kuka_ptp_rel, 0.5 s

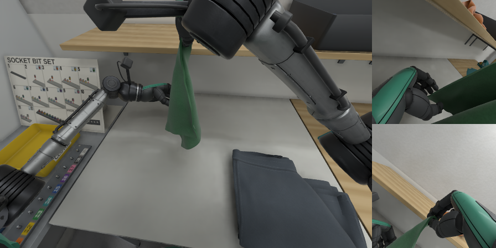R joints 79 13 -53 124 12 -100 54, 479 60 1198, 62 15 -77, 75 18 64, 0, tips 16 43 123, 23 54 126, 5 53 125, -12 48 122, -28 50 109. L joints 42 40 -28 91 101 -58 23, 549 93 974, -29 -86 -43, -95 29 6, 27, tips 15 -26 125, 21 -67 125, 4 -68 125, -13 -68 122, -28 -70 109. Torso joints 241. Base. Head 8 38. Camera 141 12 1295, 70 11 -71, 14 -99 -2

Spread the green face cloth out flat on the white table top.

L: PTP_REL {A1 0.01, A2 -0.13, A3 -0.11, A4 0.03, A5 -0.16, A6 0.12, A7 0.08}
L: GRIP(17.8)
L: SET_thumb({thumb_x 0.1, thumb_y -5.9, thumb_z 0.0})
L: SET_index({index_x 0.0, index_y 4.9, index_z 0.0})
L: SET_middle({middle_x 0.0, middle_y 4.9, middle_z 0.0})
L: SET_ring({ring_x 0.0, ring_y 4.9, ring_z 0.0})
L: SET_little({little_x -0.1, little_y 4.8, little_z 0.0})
